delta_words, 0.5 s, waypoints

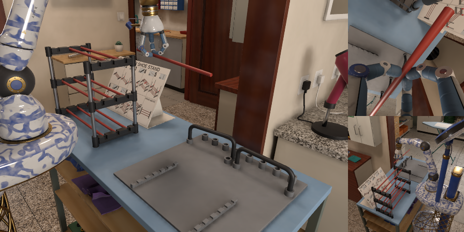R -71 198 1032, 8 99 6, 74 -10 66, 5, tips 0 -16 131, 6 5 132, -5 5 132. Base. Camera 1366, 1 40 92, 100 -2 0

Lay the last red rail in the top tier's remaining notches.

R left 167 up 49 away 108 tipnear 1 tipleft 1 close 2t500513491i483489483m516488484
